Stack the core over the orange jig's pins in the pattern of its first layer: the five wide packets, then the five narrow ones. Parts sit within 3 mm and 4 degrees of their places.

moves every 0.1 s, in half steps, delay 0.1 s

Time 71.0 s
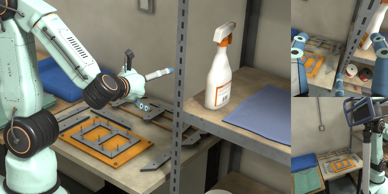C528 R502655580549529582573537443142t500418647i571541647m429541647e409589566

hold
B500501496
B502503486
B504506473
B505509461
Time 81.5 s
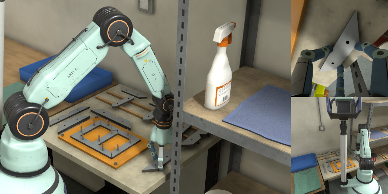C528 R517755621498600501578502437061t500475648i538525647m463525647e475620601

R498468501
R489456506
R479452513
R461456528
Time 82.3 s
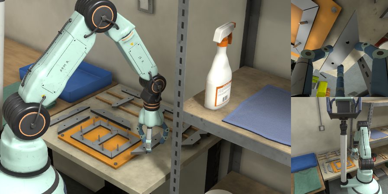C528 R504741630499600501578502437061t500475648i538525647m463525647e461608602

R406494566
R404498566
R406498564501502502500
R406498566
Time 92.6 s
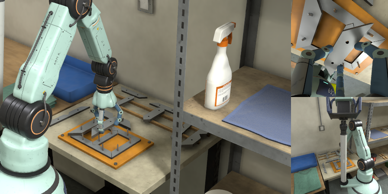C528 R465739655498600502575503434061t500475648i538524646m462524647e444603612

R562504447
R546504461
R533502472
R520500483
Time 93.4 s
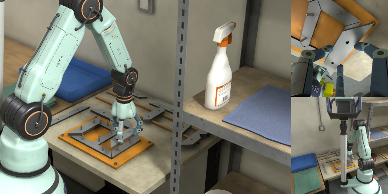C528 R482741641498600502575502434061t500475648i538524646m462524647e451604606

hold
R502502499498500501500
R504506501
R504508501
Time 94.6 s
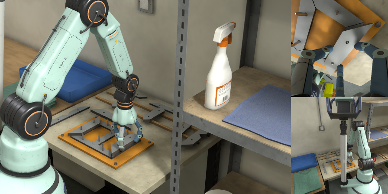C528 R483748640498600501575502434061t500475648i538524646m462524647e455608610

R500510500
R500504500
R500502500
hold
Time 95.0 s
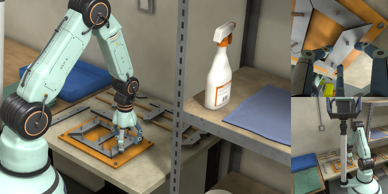C528 R483750641498600501575502434061t500475648i538524646m462524647e457610611

hold
Rt500488500i499496500m501496499
Rt500482498i499494500m501494498
Ri498492500m502493498
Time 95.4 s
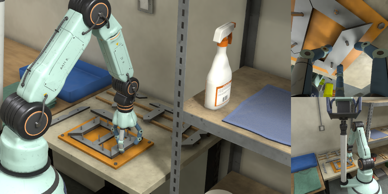C528 R483751640498600501575502434066t500466648i538523647m462523647e457610611

Rt500483498i498491500m502492498
Rt500495501i498491500m501492499
Rt500501501i498491499m501492500
Rt500505501m501493501
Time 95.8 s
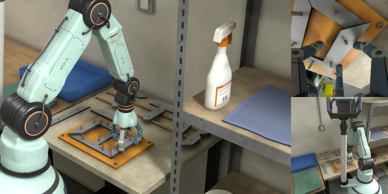C528 R483750640498600501575502434073t500453647i537521647m463521646e457610611

hold
hold
R499500498
R504496494
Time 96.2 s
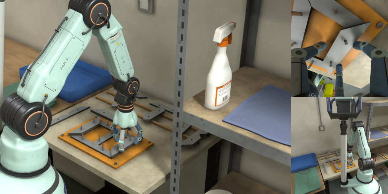C528 R483750640498600501575502434069t500457648i537520647m463520647e457610611

R502484495
R500472500t500501500i500507499m499507499
R503464509i501514499
R510458522t500502500i502509500m499506500
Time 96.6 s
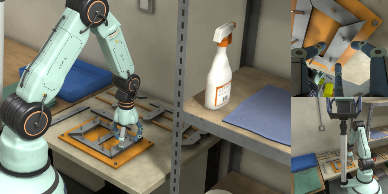C528 R484746640498600501575502434067t500457648i536520646m463520647e456608609

R518468540i501500500m499500500
R528484558t500502499i500496500m500499500
R537494578i500497500m500499500
R541500590
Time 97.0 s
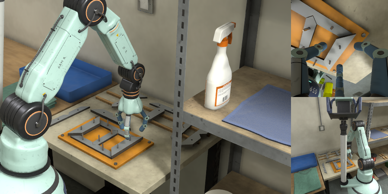C528 R489740650498600501575502434070t500460647i537523646m462522646e454607610

R544502593i500499501
R544500593
R545500595
R545502595
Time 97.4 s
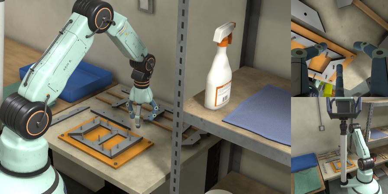C528 R499740670498600500575502434069t500460647i538522647m462522646e459617620

R544504593
R544506593
R540512586
R535516571503500497500
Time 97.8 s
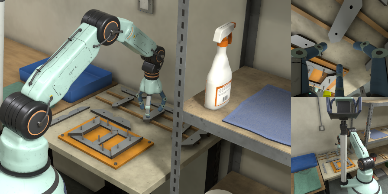C528 R508741691497600500575502434069t500460647i538522647m462522646e463631631

R527514554
R518510540
R511508526
R506504513
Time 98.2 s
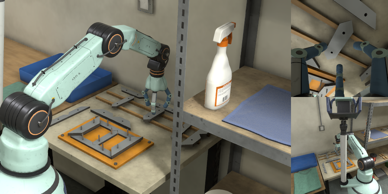C528 R514744701498600501575502434069t500460647i538522647m462522646e466645638

hold
hold
hold
R500510500
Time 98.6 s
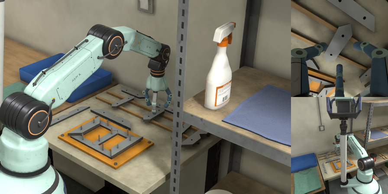C528 R514744702499600501575502434069t500460647i538522647m462522646e466647638

R498520501
R498526501
R497528499
R499524498
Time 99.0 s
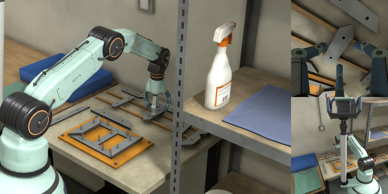C528 R514750702499600501575502434069t500460647i538522647m462522646e467649639

R500518500
R500512500
R500508500
R500504500
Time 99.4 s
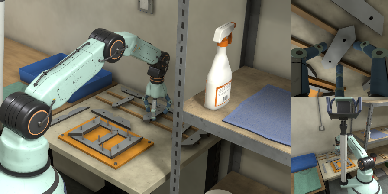C528 R514752702499600501575502434069t500460647i538522647m462522646e467651640

R500502500
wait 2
Rt500511500
Rt500519500
hold
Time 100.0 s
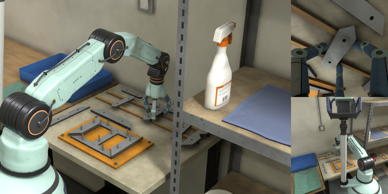C528 R514753702499600501575502434065t500465647i538522647m462522646e467651640

Rt500520498
Rt500522495i500497499m501497500
Rt500525492i499494498m501494500
R502502499498500501500t500527488i499488498m502488500
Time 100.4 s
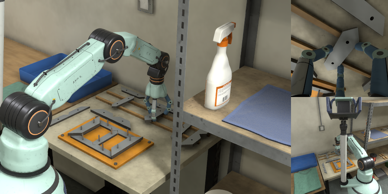C528 R514753703499600502575502434062t500476649i538527647m462526647e467651640

Rt500526485i498482497m502482499
Rt500524485i496479497m504479498
Rt500522486i493477497m507477497
hold
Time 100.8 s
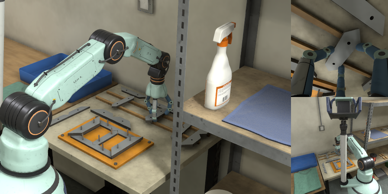C528 R514753702498600501575502434061t500478648i538528646m462528647e467652640

hold
hold
R500498500
R500496500
R500490500
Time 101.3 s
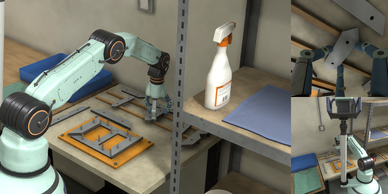C528 R514753702498600500575501434060t500475647i537524646m463524647e467652640

R500484500
R500474500
R497468499
R491456492
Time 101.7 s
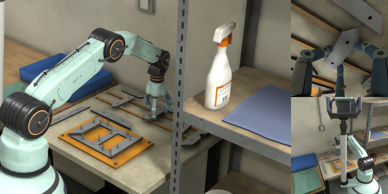C528 R514750702498600501575502434060t500474647i537524646m463524647e467650639

R482452483
R462458464
R445466449
R429478433
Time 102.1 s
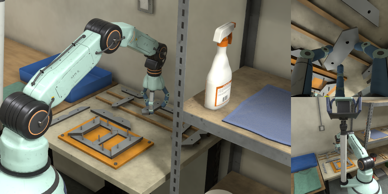C528 R508741697499600501575502434060t500474647i537524646m463524647e462634634

R417492423
R411498418
R411498418
R411498418
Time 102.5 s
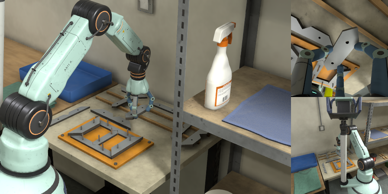C528 R489739680499600501575502434060t500474647i537524646m463524647e453616624

R413498420
R422500427
R434504438
R450504453
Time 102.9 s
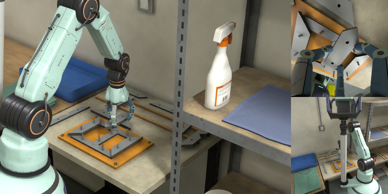C528 R473739665499600501575502434060t500474647i537524646m463524647e447608618

R463502466
R478502480
R488500489
hold
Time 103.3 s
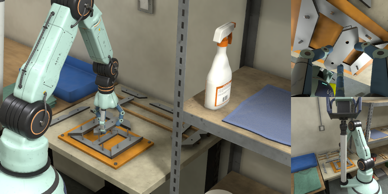C528 R464741657499600501575502434060t500474647i537524646m463524647e444605614

R499498498
hold
hold
R500502500
R498506501497500499500
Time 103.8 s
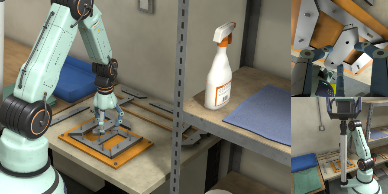C528 R464741657498600501575502434060t500474647i537524646m463524647e444605614

R498510501
R500510500
R500510500
R500510500
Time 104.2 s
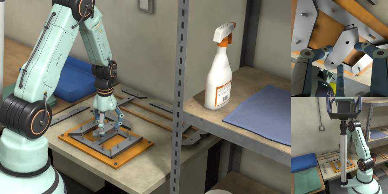C528 R464744657499600500575500434060t500474647i537524646m463524647e445606616

R500512500
R500514500
R499516498
R499516498
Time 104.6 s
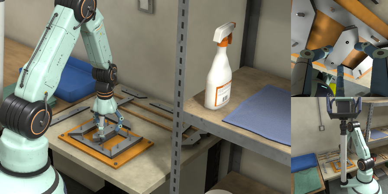C528 R463747657499600500575500434060t500474647i537524646m463524647e446608618

R500514500
R500512500
R500506500
R500502500
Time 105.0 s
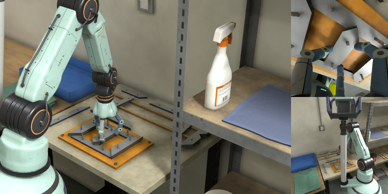C528 R463751657499600500575500434060t500474647i537524646m463524647e447610621

hold
hold
Rt500490500i504502500m496502500
Rt500482499i507504500m493504500
Rt500483498i510506500m490506500
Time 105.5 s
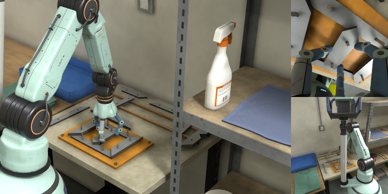C528 R464751657499600500575500434065t500470647i538525646m462525647e448611621

Rt500486499
R500504500t500499500i500499500m500499500
Rt500505501i497496500m503496500
R500500500t500507501m504496500
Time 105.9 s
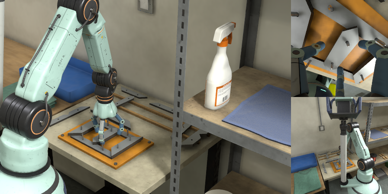C528 R463751657499600500575500434084t500456646i545528646m455528647e448611621

Ri498497500
Rt500502500
Ri498498501m501498500
Ri496497501m502497499
Ri496496501m502496499
Ri496495500m502496498
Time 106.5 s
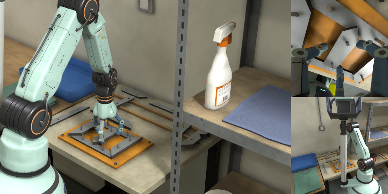C528 R464751657499600500575500434075t500462647i542525647m458525647e448611621

R501500497i497495499
R504496494i498496498
R503484497i500497498m500498501
R502470499i502500499m499501502
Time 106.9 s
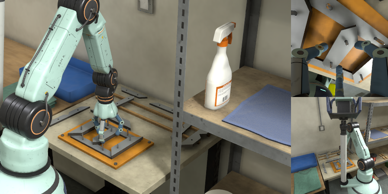C528 R464751656499600500575500434070t500462647i540522646m459522645e448610621

R511460501i503503500m499502501
R526458502i502503501
R552468503m500501500
R576482506
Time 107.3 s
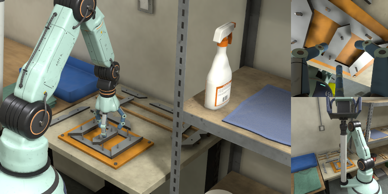C528 R468742657499600500575501434073t500462647i542523646m458523646e447606615

R598494509500498500500i500501500
R613498510
R621500509500498500500
R621500507
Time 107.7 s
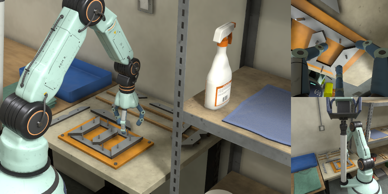C528 R487740658498600500576501435074t500462647i542524646m458524647e454610615

R619500508501498497500
R620502510501496497500
R620502510
R621502509502498499500
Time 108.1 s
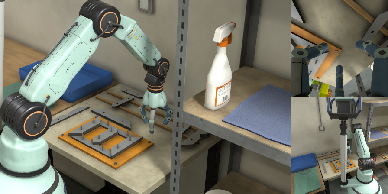C528 R514740659498600500577501436074t500462647i542524646m458524647e466620616

R621502509
R617504509501498497500
R606510508501498497500
R591516507
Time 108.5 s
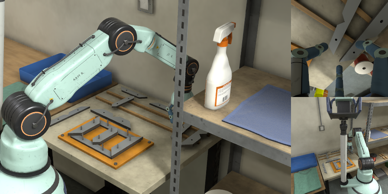C528 R540740661498600501578502437074t500462647i542524646m458524647e479636617

R570516508
R553512505
R531508504502498499500
R515504501
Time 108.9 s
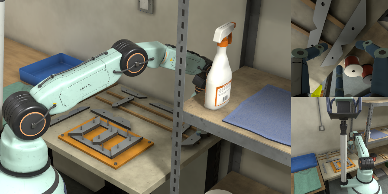C528 R557744662498600501578502438074t500462647i542524646m458524647e487654618

R506502500
hold
hold
hold
R498510501499502498500
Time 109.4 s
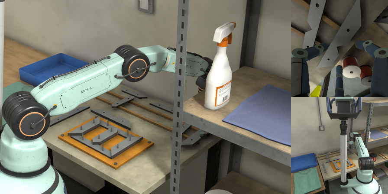C528 R559744662498600502579503439074t500462647i542524646m458524647e488658618

R496520499499504498500
R496524499500504500500
R498526501
R500526500
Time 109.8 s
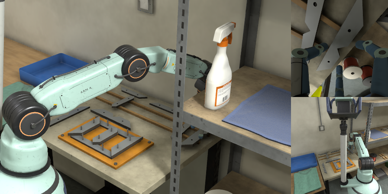C528 R558748662499600501578502437074t500462647i542524646m458524647e488658618

R500520500
R500512500
R500508500
hold
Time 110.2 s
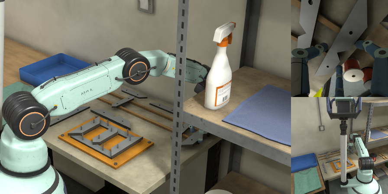C528 R558752662499600501577502437074t500462647i542524646m458524647e489661619

hold
hold
Rt500519500
hold
Rt500516499
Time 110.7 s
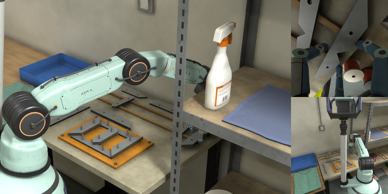C528 R558753662499600501577502437071t500467647i542524646m458524647e489661619

Rt500520496m499500500
Rt500524493i500497501
Rt500526490i500493501m499496500
Rt500528486i500488501m499491500
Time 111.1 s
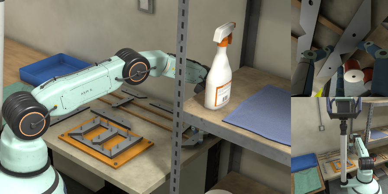C528 R558752662498600502577502437067t500479649i543530647m458530647e489661619

Rt500526484i499482500m499484499
Rt500523485i496479499m500481499
hold
hold
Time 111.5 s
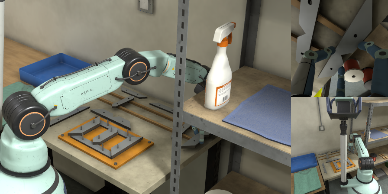C528 R558753662499600502577502437067t500480647i543530647m458530646e489661619

hold
R500498500
R500496500
R500492500
R500484500
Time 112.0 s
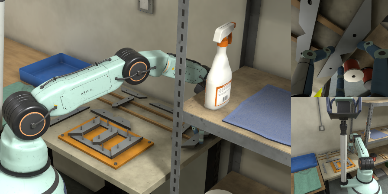C528 R558753662499600502577502437066t500479647i542528647m458529647e489660619

R500474500
R497464499
R487456498500496500500
R473448494498490501500
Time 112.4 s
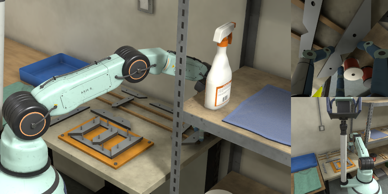C528 R558748662499600502577502437066t500479647i542529647m458529647e488658618

R451452491498480501500
R426464487500470500500
R401478481500460500500
R385488478500452500500
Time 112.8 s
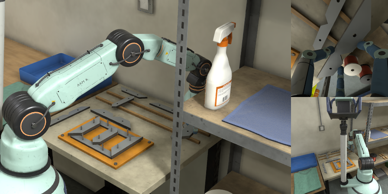C528 R545739660499600501588501452066t500479647i542529647m458529647e479635616

R378494478499450503500
R380496477499450503500
R380496477499450503500
R381496479499452503500
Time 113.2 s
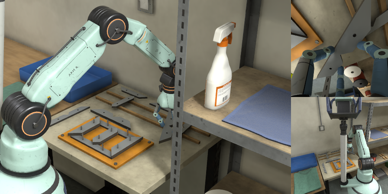C528 R522739656499600500599501484066t500479647i542529647m458529647e469622614

R380496477500452500500
R382496477500452500500
R380496477499450503500
R383496479499452503500
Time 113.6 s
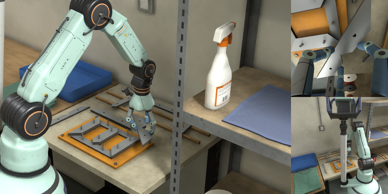C528 R495739651500600500598500521066t500479647i542529647m458529647e456610611

R383496479499452503500
R385498480499452503500
R394502481499456503500
R412502483501464502500
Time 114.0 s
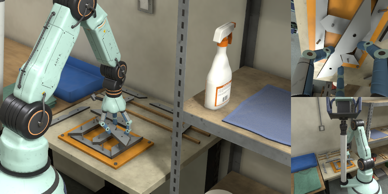C528 R469739647499600499583501556066t500479647i542529647m458529647e445602609

R432502487501472502500
R450502490498480501500
R471500495498488501500
R485498499501494502500
